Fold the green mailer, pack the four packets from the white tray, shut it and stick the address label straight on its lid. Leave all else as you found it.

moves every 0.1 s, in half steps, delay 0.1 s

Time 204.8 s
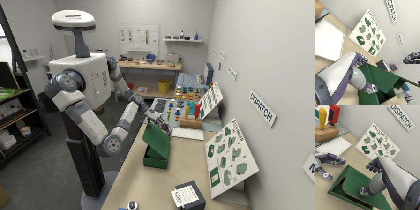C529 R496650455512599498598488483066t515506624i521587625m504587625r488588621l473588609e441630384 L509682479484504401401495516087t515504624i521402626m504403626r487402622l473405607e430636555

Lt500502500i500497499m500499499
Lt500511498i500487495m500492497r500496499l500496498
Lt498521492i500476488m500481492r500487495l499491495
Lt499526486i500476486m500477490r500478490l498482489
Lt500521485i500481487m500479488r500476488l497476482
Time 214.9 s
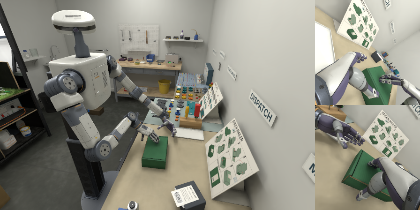C529 R485684459515599497597484481096t515488623i521604625m504609625r488607622l472604602e426639386 L515680479455506411411495545096t515516621i521391622m504389623r487389620l472392600e452631548

Ri500501500m500489502e488506503
Re463518512
Rm500488502e442528524
Re432530531
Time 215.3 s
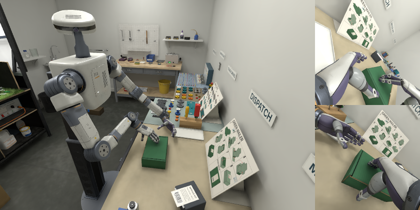C529 R485684459515599497597484481096t515488623i521605624m504608625r488607622l472604602e423640387 L515680479455506411411495545096t515516621i521391622m504389623r487389620l472392600e452631548

Re431526535
Rt500506501i500497501m500489501r500496500l500498501e433522539 Lt500499501i500501501m500505502r500504502l500504503
R497500500t500516501i500488500m500486500r500488500l501491505e453514530 Lt500496502i500503502m500506502r500505502l500506504
R496488499t500515501i500489500m500487500l500492504 Li500504502m500506501r500505502
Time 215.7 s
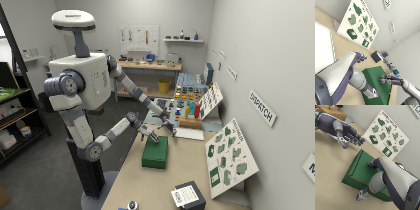C529 R485685459515599497597485481096t515489623i521603625m504606625r488606622l472604603e410645393 L515680479455506411411495545096t515516621i521391622m504390624r487390620l472393600e452631548

R497466498t500512500i500490499m500488500r500489500l500494503 Lt500496502i500505502m500505500r500504501l500503502
R499446492500500500500t500512500i500489500m500488500r500489500l500493503 Lm500505500r500505500l500503502
R488446469499498494500t500513500i500487500m500488500r500489500l500492503 L500498500506498499500t500497501m500506500l500504502
R474458441497496488500t500514500i500487500m500488500r500489500l500490502 L496494502512496497500t500496501i500503501m500506500r500504500
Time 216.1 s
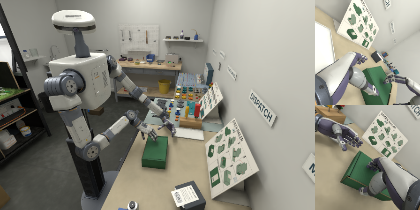C529 R484679458514599497597486481067t515507624i521589625m504590625r488591622l472595607e408646395 L515680479455506411411495545096t515512623i521396624m504398625r487397622l472398604e452631547

R463472412496494482500t500511500i500488500m500488500r500489500l500487501e453486402 L489488502523494492500i500508501m500506500r500505500l500502501
R459480399497494478500t500504500i500494500r500491500l500489500e443474382 L486482499530490490500t500493501m500506501r500505500
R463486392498492479500t500502500m500499500r500491500l500490499e441462376 L484478498536488489500i500505500m500506500r500505500l500501501e461470578
R472488391497492480500t500499500i500498500m500498500r500497500l500500499e443450377 L486478499537486488500t500495500i500504500m500505500r500505500l500502501e471460576
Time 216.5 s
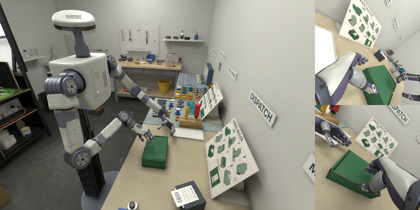C529 R479672443525597496595475484038t515521624i521573625m504574625r488577622l472579610e400643378 L514679479459520411409493541088t515507624i521403626m504405625r487403622l472402605e447628558

R496490389496490482500t500503500i500497500m500496500r500496500l500496500e459438382 L486476499538486486500t500496500i500504500m500505500r500505500l500503501
R516492392499488484500i500498500m500498500e476428389 L487478498537486488500t500496500i500504500m500505500r500505500l500505502e517426568
R529492404500486487500t500502500i500498500m500498500l500497500 L487480498533488490500t500496500i500504500m500505500r500505500l500505502e534418555
R529494419500488490500t500504499i500497500m500499500l500499500 L491486498527490490500t500496500i500504500m500505500r500505500l500506501e546418539
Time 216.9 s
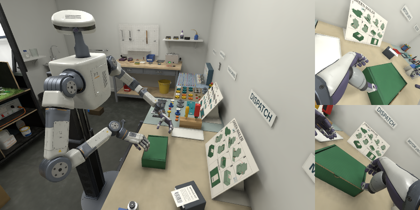C529 R477670422537593497592463492034t515522625i521571625m504571625r488572622l472574609e391632355 L511675479470545416405492530076t515500625i521408626m504412625r487409622l473407608e445618572

R526496432499490492500t500501500i500499500m500498500 L491488498523492492500t500496500i500504500m500505500r500505500l500505501
R523498437500492493500 L492488497520494493500t500496500i500504500m500505500r500505500l500503500
R523498442499492494500 L491488498519494494500t500496500i500504500m500505500r500505500l499499499
R522498444499492494500 L491490498519494494500t500496500i500504500m500505500r500505500l499497498
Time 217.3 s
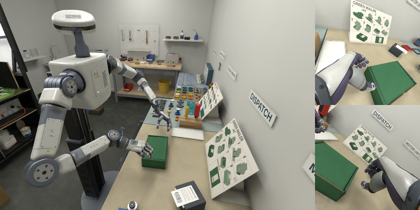C529 R483668407543590500590457499031t515524624i521569625m504570625r488571622l473573609e390621342 L510673479478560424403493523065t515496625i521413626m504418625r487415622l474417611e455601578

R522498447499492494500 L492492501519494494500t500496500i500504500m500505500r500505500l499497498e568418483
R526500439500490493500 L491492498522494494500t500496500i500505500m500505500r500505500l499496498e558432476
R539504422500486493500 L489490492530494493500t500496500i500505500m500505500r500505500l499492498e558436466
R549506404502484491500 L489488482537494490500t500496500i500505500m500505500r500505500e563440453
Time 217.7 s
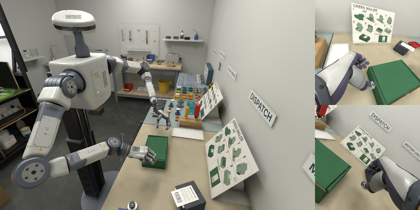C529 R488668396546589503588453504031t515524624i521570625m504570625r488571622l473573609e389613336 L508671479484570431402494517055t515491625i521418626m504424625r487421622l474417611e468586575

R557508395502484491500 L489492472543498490500t500495500i500505500m500505500r500505500e564450441
R558508393502482491500 L489494462544500491500t500495500i500505500m500505500r500505500e559468434
R558508396502482491500 L490494457543502492500t500495500i500505500m500505500r500505500e552484431
R556510399500482493500 L490494457542502491500t500495500i500506500m500505500r500505500e545498431
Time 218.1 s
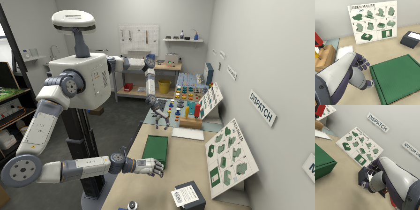C529 R499669377551585509584448514031t515524624i521570625m504570625r488571622l473573609e388607332 L507670475491587452401497513043t515485625i521424626m504431625r487428622l473410609e480576565

R553510400502482494500 L490492457542502491500t500495500i500506500m500505500r500505500e540508427
R547508408502484494500 L490492457542500491500t500495500i500506500m500505500r500505500e537514420
R536508429502488494500 L490494457540500493500t500495500i500506500m500505500r500505500e539506409
R525504454501492496500 L492496461538502493500t500495500i500506500m500505500r500505500e537494405
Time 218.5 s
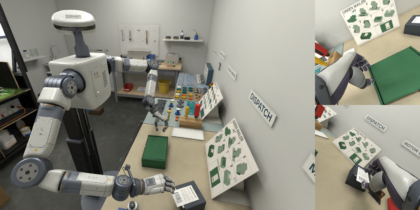C529 R509671358553583516580444523031t515524624i521570625m504570625r488571622l473573609e388619341 L505669467496598479401499513031t515480625i521432626m504437625r488434622l472410609e488577551

R513500480 L496496469529502494500t500495500i500506500m500505500r500505500
R505498494 L496498482519500494500t500495500i500506500m500505500r500505500
L498498493t500495500i500506500m500505500r500505500
L498498499t500495500i500506500m500505500r500505500
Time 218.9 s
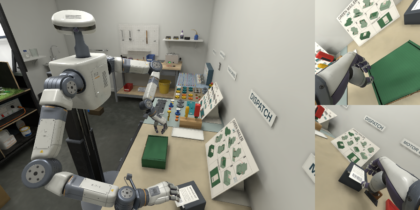C529 R513672351554582519578443525031t515524624i521570625m504570625r488571622l473573609e392622344 L504668462500600499401500514018t515474625i521439626m504443625r488440622l472410609e493576535

Lt500495500i500506500m500505500r500506500
Lt500495500i500507500r500506500
Lt499495500
Lt499495500
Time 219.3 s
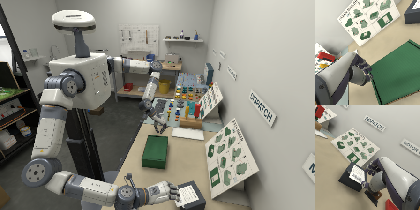C529 R513672352554582518578443526031t515524624i521570625m504570625r488571622l473573609e392622344 L504668462500600500401500514006t516468625i521446626m504449626r488447622l472410609e494576535

Lt500494500
R500500500 Lt500494500
R501500498 Lt500494500
Lt500497499i500502499m500501499
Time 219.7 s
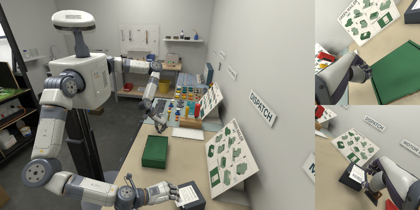C529 R513672352554582518578443526031t515524624i521570625m504570625r488571622l473573609e392622344 L504668462500600500401500514000t515462625i521449626m504449626r488449622l472410609e494576535

Lt501494498i500504499m500502499
Lt501493497i500505498
Lt501496499i500503499m500501500
Lt500497499i499503499
R504508501
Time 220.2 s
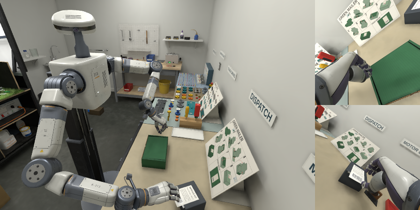C529 R513672351554582518578443526031t515524624i521570625m504570625r488571622l473573609e392622344 L504668462500600500401500514000t515459624i522449626m504450625r488449622l472410609e494576535

R510518503
R517534508
R523546510
R523550510
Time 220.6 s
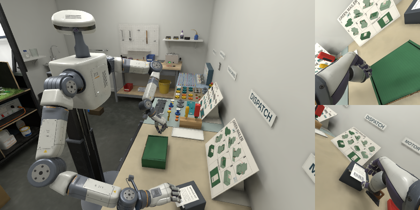C529 R515676352554582518578443526031t515524624i521570625m504570625r488571622l473573609e394625346 L504668462500600500401500514000t515460624i521449626m504450625r488449622l472410609e494576535

R521540506
R519526504
R521514506
R518506506
